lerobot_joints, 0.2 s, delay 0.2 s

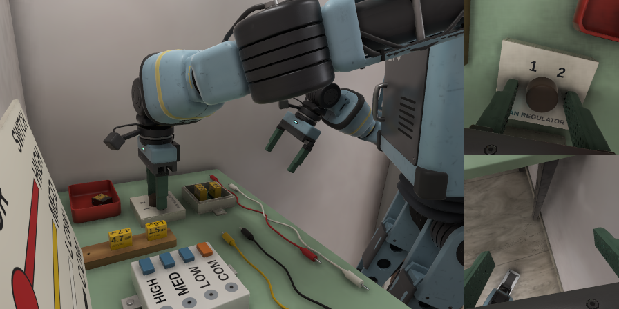R joints 1 14 -31 133 0 -94 -6, 311 -127 57, 45 12 -89, 60 -78 19, 110. L joints 76 21 -89 61 -105 76 -97, 545 172 36, 1 1 -100, 67 -75 0, 52. Torso joints 519. Base. Camera 284 711 323, 19 -93 -31, -98 -21 5
{"right_j1.pos": 0.6, "right_j2.pos": 14.5, "right_j3.pos": -30.6, "right_j4.pos": 133.4, "right_j5.pos": 0.4, "right_j6.pos": -94.1, "right_j7.pos": -5.6, "right_grip.pos": 100, "left_j1.pos": 76.4, "left_j2.pos": 21.2, "left_j3.pos": -88.7, "left_j4.pos": 61.1, "left_j5.pos": -104.6, "left_j6.pos": 75.5, "left_j7.pos": -96.7, "left_grip.pos": 47, "t1.pos": 519.2, "forward.pos": 0.0, "left.pos": 0.0, "turn_left.pos": 0.0}

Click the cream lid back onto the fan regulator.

{"right_j1.pos": 0.6, "right_j2.pos": 14.5, "right_j3.pos": -30.6, "right_j4.pos": 133.4, "right_j5.pos": 0.4, "right_j6.pos": -94.1, "right_j7.pos": -5.6, "right_grip.pos": 100, "left_j1.pos": 76.2, "left_j2.pos": 21.6, "left_j3.pos": -88.7, "left_j4.pos": 61.7, "left_j5.pos": -104.8, "left_j6.pos": 75.2, "left_j7.pos": -96.3, "left_grip.pos": 11, "t1.pos": 519.2, "forward.pos": -0.2, "left.pos": -0.1, "turn_left.pos": 0.0}
